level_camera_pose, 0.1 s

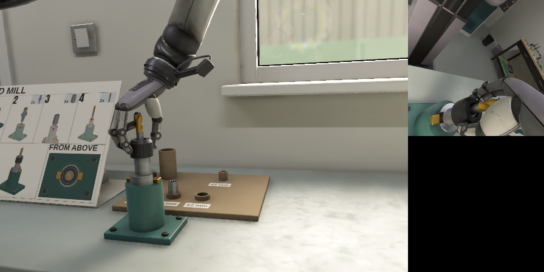R -113 106 561, 1 100 1, -88 1 -48, 31, tips 11 16 104, 20 60 105, 6 59 105, -8 34 51. Base. Camera 1051, -1 17 99, 100 4 0
R472526390501600501412501452031t500500500i500500500m500500500r500500500 B500500500

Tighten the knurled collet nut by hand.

R472526390500600500401500515016t505522494i499490498m500490497r500500498
